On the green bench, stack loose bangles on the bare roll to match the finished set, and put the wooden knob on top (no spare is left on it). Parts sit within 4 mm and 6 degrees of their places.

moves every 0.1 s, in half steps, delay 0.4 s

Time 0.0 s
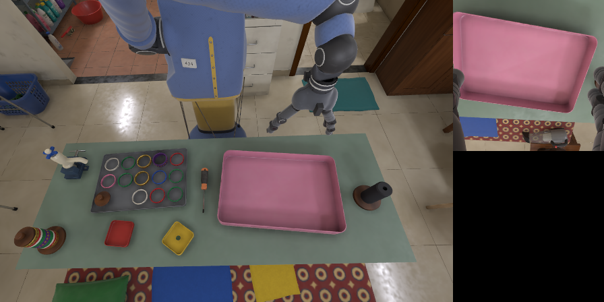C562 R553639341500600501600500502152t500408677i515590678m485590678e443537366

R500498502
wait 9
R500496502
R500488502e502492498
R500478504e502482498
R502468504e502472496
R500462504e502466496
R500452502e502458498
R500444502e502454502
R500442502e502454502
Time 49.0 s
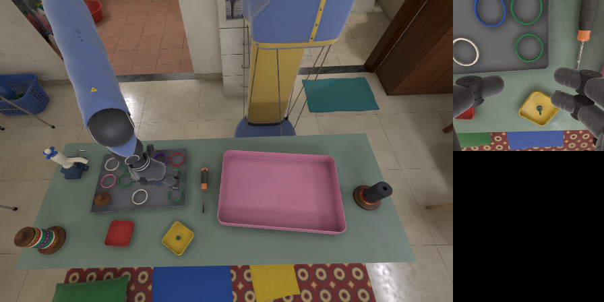C562 R425684310502600500600498494055t500460665i515538666m485538666e391555407

R425582504
R440590501
R450592502498502502500
R468578501
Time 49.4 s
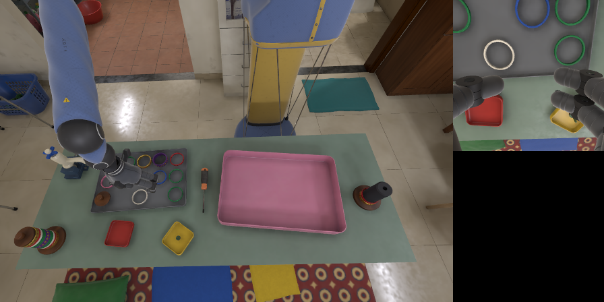C562 R404694311502600500600498494055t500460665i515538666m485538666e388562410

R486558503e512528475
R498530502e510516481
R502508502
hold
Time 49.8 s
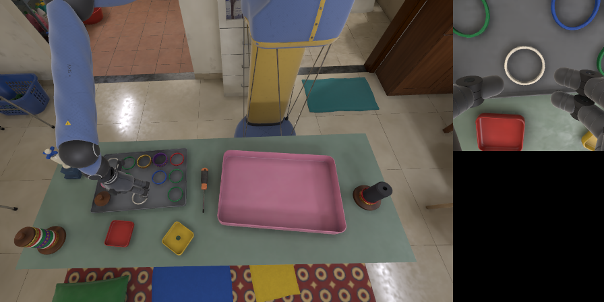C562 R392713311502600501600498494055t500460665i515538666m485538666e390571406

hold
R504496500
hold
R504496500
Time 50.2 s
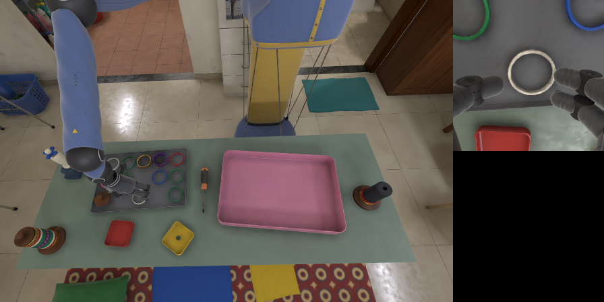C562 R391718311502600500600498494055t500460665i515538666m485538666e391572405

R506494501
hold
hold
hold
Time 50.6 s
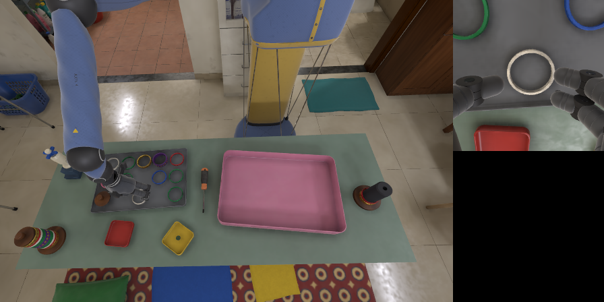C562 R392718310502600500600498494055t500460665i515538666m485538666e391572405

R504514502
R506532503
R506536503
R504528502
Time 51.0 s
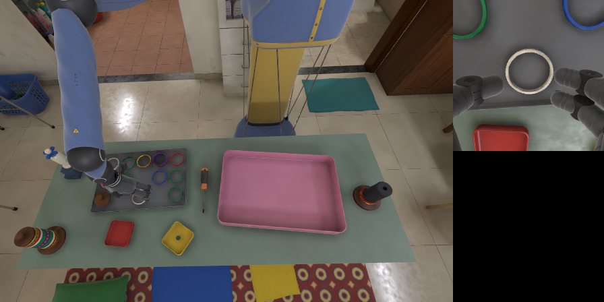C562 R392717310502600500600498494055t500460665i515538666m485538666e391572405

R502514504
R502504504
hold
Rm500496494
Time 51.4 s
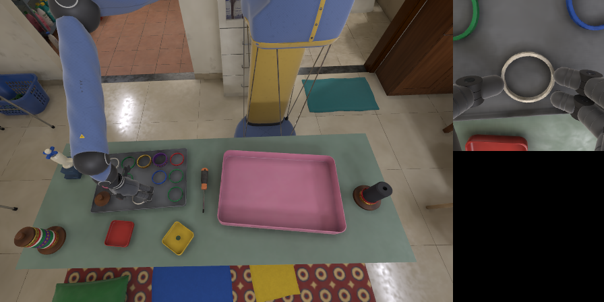C562 R393724310502600500600498494055t500460665i515538666m485538666e392576403

Rt500502500i500499500m500499500
Rt500505499i500497500m500498501
Ri500497499
Rt500504499
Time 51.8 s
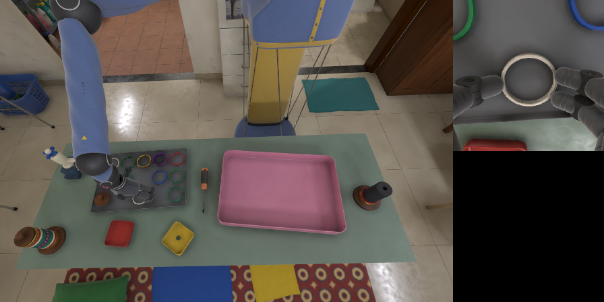C562 R393725310502600500600498494055t500460664i515538666m485538664e392576403

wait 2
R502486504m500497499
R502472504i500497500e498500504
R506452503e493498513
R514436503t500503499e491492513
R532416503t500504499i500497499
R550404502m500497499
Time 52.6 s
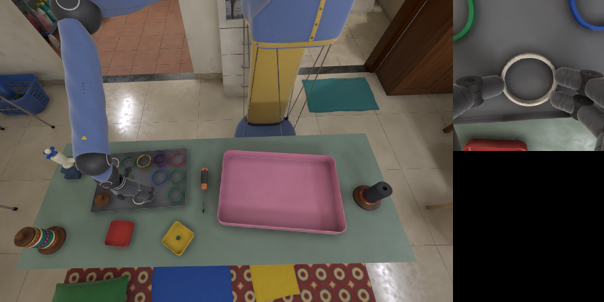C562 R393724310502600500600498494052t500462664i515537666m485537665e392576404

R566402502t500505498i500496498
R576408501t500506498m500496499
R588424500i500495499e509470485
R602440499i500495499
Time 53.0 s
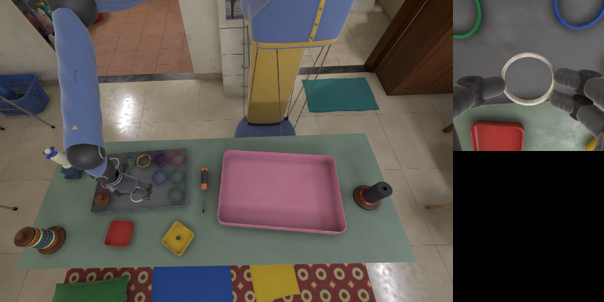C562 R397710311501600499600498494052t500462664i515537666m485537665e388571410

R610458500
R614472500502498500500e526482458
R618482502e528482454
R618486500e530488452
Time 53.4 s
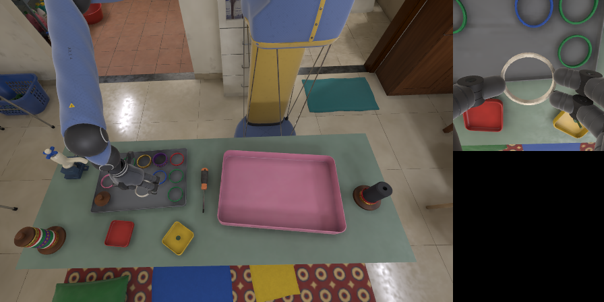C562 R413693310501600499600499494052t500462664i515537666m485536665e388564410

R618494502
R616496502
R618498502
R618496500e543500443
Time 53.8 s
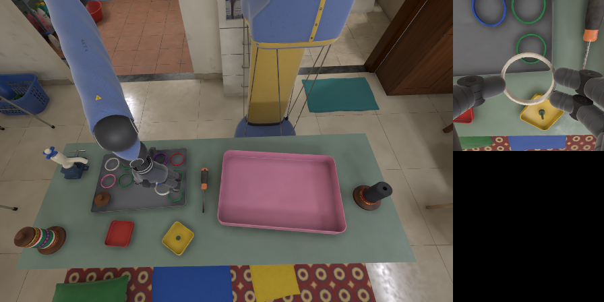C562 R437687310501600499600499494052t500462664i515537666m485536665e394561401

R618498500e547496442
R618496500
R616496502
R618496502
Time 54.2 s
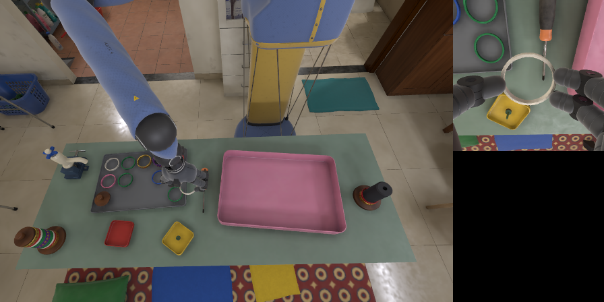C562 R459687310501600499600499494052t500462664i515537666m485536665e399561393

R616498502e559504441
R616496500e563502441
R618496500e571504440
R618500502e573508442
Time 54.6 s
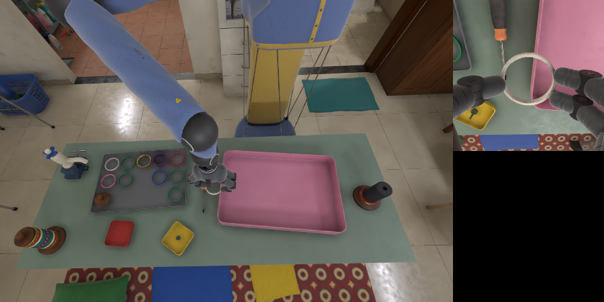C562 R486687310501600500600499494052t500462664i515537666m485536665e413561377

R618496500
R616496500
R616498502e583510449
R616498502e585510451
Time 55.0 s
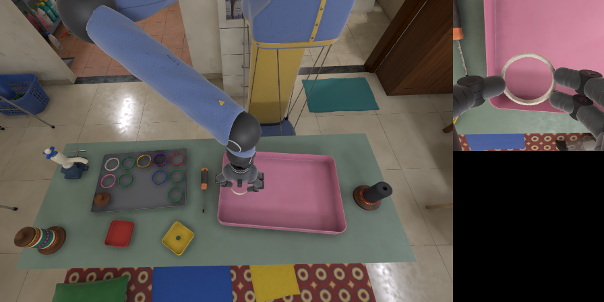C562 R508687310501600500600499494052t500462664i515537666m485536665e424561367

R616496500e590512454
R618496500e588510457
R616498502e590510462
R616496502e602494463
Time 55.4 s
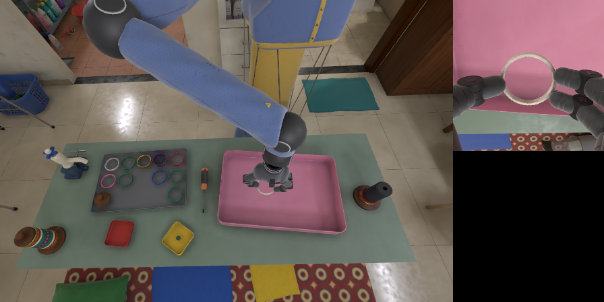C562 R532688309501600500600499494052t500462664i515537666m485536665e442562355

R616498502500498500500e601492467
R618496500e601500471
R616500502e598512476
R617494498
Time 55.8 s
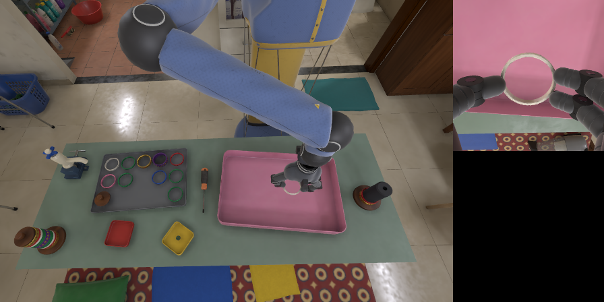C562 R557687309501600500600499494052t500462664i515537666m485536665e461563346

R616498500
R618496502e611490488
R618498502e621476492
R618496500e617486498
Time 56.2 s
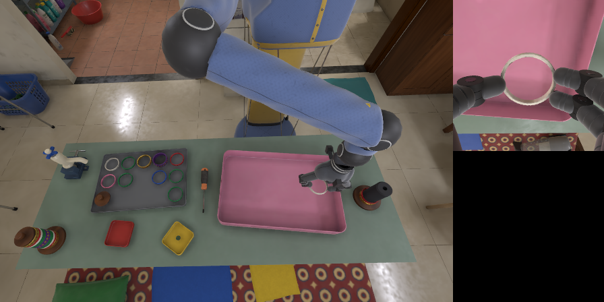C562 R584688309501600500600499495052t500462664i515537666m485536665e489563338

R618498502e608510501
R616500502e610516507
R614498500
R608504501
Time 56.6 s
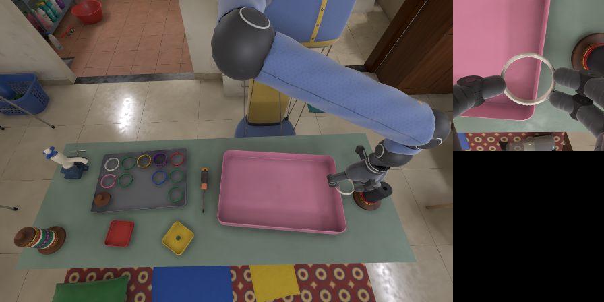C562 R609687309501600501600499495052t500462664i515537666m485536665e514560337

R584504501
R554514503
R524510502
hold
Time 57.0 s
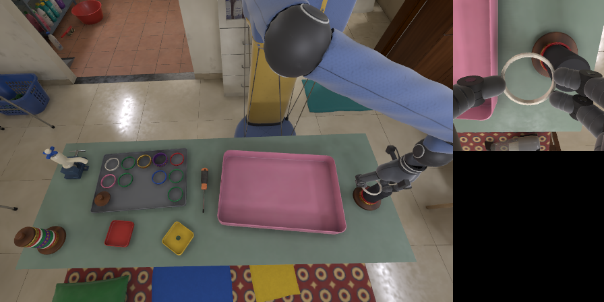C562 R633688309501600501600499495052t500462664i515537666m485536665e537563339

hold
hold
R500498502498500500500
hold
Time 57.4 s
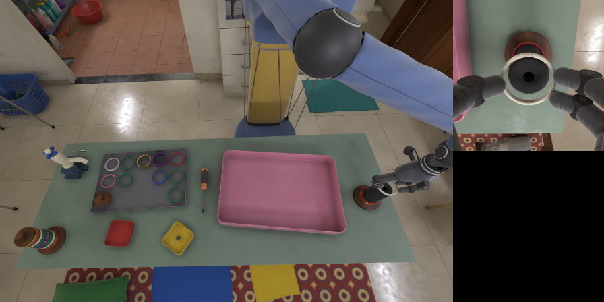C562 R643690308501600501600499495052t500462664i515537666m485536665e545566340

R500504502
R500512500t500505498i500496499m500498500
R500518498
R500520500
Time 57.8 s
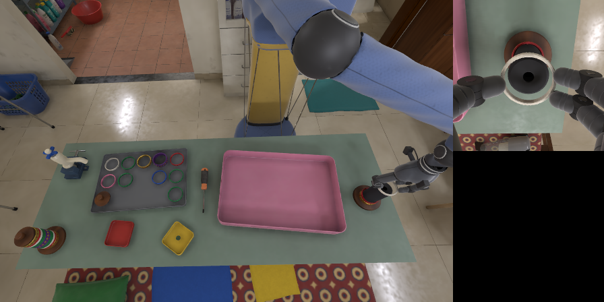C562 R643690308501600500600499495052t500462664i515537666m485536665e544566340

R500520500t500504498
R500520502i500496499
R500524502
R500534502
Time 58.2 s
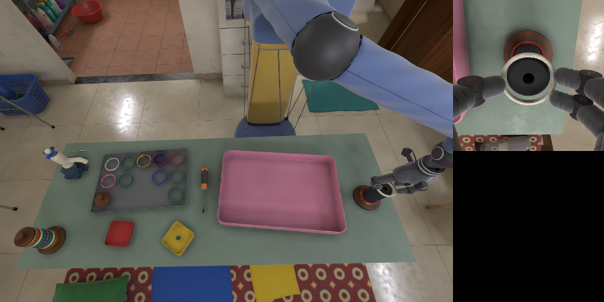C562 R643693308501600500600499495052t500462664i515537666m485537666e545569340

R500544502
R502550502
R500554502e512538505
R500556502e516538505
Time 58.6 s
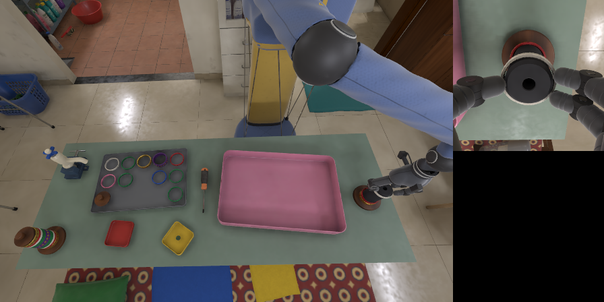C562 R643699308501600500600499495052t500462663i515537666m485537666e546573341

R500550502e516534505
R502538502
R502518502t500502500i500498500m500499500
R500502502t500501500i500500501m500501500
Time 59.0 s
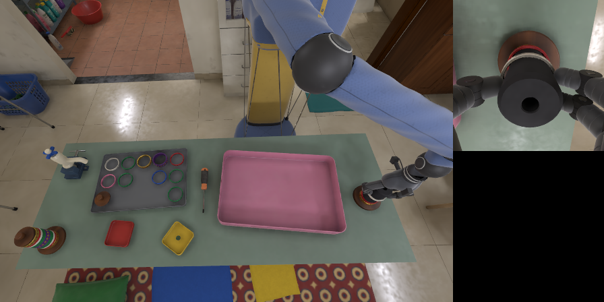C562 R643710308501600500600499495052t500462663i515538666m485537666e548580341

R500494502t500500501i500502502m500502502
Rt500497505i500503504m500503505
Rt500496507i500504507m500503507
Rt500494508i500503506m500503506
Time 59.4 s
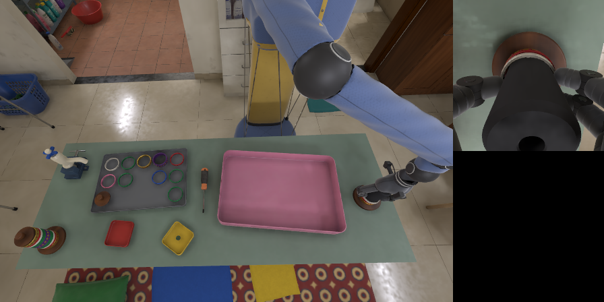C562 R643717308501600500600499495053t500462663i515537666m485537666e549583342

Ri500503505m500504505
Rt500497503m500503502
Rm500502501
R498498504
